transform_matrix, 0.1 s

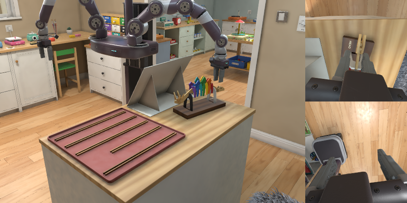R 321 -431 199, 0 0 -100, 0 -100 0, 94. L -144 634 147, 0 1 -100, 24 97 0, 28. Base. Camera 1267 1329 650, -70 -60 -39, -65 76 0
right matrix: 1.000 0.000 0.000 0.321 0.000 -1.000 -0.001 -0.431 0.000 0.001 -1.000 0.199; gripper: 0.094
left matrix: -0.971 0.240 -0.004 -0.144 0.240 0.971 0.006 0.634 0.005 0.005 -1.000 0.147; gripper: 0.028
base: 0.000 0.000 0.000

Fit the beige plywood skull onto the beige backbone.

right matrix: 1.000 0.000 -0.001 0.321 0.000 -1.000 0.000 -0.432 -0.001 0.000 -1.000 0.199
left matrix: -0.971 0.240 0.003 -0.131 0.240 0.971 -0.003 0.604 -0.004 -0.002 -1.000 0.182
